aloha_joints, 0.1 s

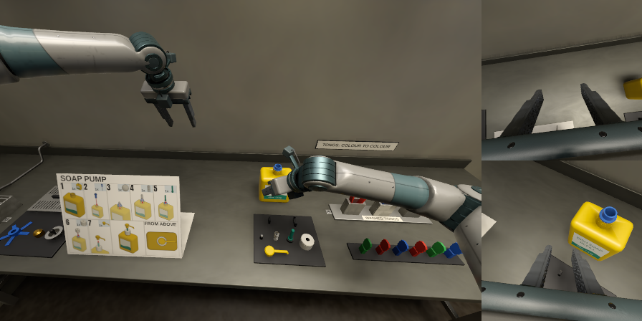R joints 70 41 -77 128 -132 77 -118, 594 -89 180, 50 30 -81, 42 -90 -8, 40. L joints 121 39 -114 95 93 -69 54, 733 244 377, 42 0 -91, -1 -100 0, 75. Torso joints 766. Base. Camera 142 4 682, 78 3 -63, 4 -100 0
[2.112, 0.675, -1.989, 1.659, 1.622, -1.208, 0.951, 0.58, 1.213, 0.715, -1.345, 2.235, -2.298, 1.343, -2.057, 0.31, 0.766, 0.000, 0.000, 0.000]

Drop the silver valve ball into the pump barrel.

[2.112, 0.676, -1.989, 1.660, 1.622, -1.208, 0.951, 0.58, 1.226, 0.625, -1.371, 2.213, -2.178, 1.498, -1.949, 0.31, 0.766, 0.000, 0.000, 0.000]
